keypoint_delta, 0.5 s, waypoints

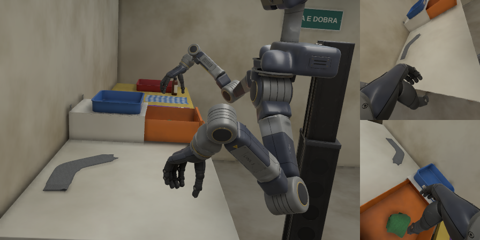R -12 323 1733, 0 100 0, -93 0 -36, 92, tips 15 -7 124, 21 101 125, 4 101 125, -13 101 121, -28 99 105. L 48 403 801, 0 100 0, 61 0 -79, 46, tips 15 -16 124, 21 -77 125, 4 -77 125, -12 -78 121, -28 -80 109. Base. Camera 1374, 2 27 96, 100 -7 0

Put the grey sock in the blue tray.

R500500500t500500500i500500500m500500500l500501500 L500500500503500496497500503t500500500i500499500m500500500r500501501l500500500 B504485576
